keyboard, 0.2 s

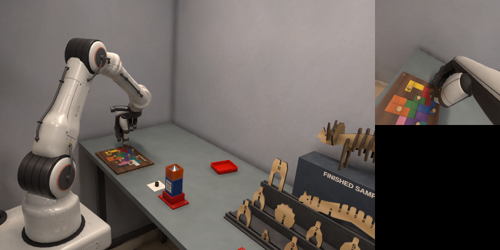R -283 604 1399, -6 100 2, -49 -4 87, 25, tips 21 43 177, 34 89 178, 9 89 178, -14 57 93, -30 55 84. Base. Camera 665, 2 34 94, 100 -5 0

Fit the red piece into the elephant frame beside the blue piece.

> r26 l1 z12 thumb 0 -8 0 index -1 8 0 middle 0 9 0
